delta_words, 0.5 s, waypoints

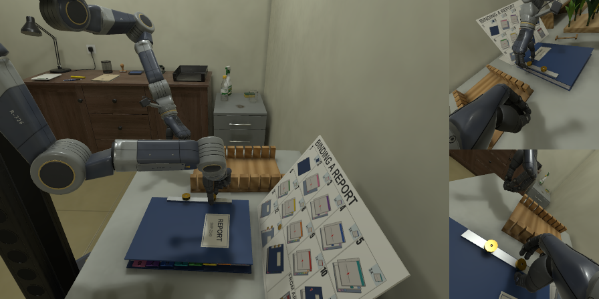R -32 501 628, 1 100 -1, 8 0 100, 34, tips 15 22 124, 24 71 125, 6 71 125, -10 40 66, -21 39 60. L -179 462 810, -20 96 -22, -87 -7 49, 0, tips 15 -42 124, 22 -51 126, 4 -49 125, -12 -51 122, -28 -53 109. Base. Camera 561, 0 48 88, 100 -1 0

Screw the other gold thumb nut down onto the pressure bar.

R up 1 near 1 ccw 23 close 12t500506500i500493500m500493500r500500501l500499500 L right 0 open 1t501497500i500502499m500500500l500500500 B500500500
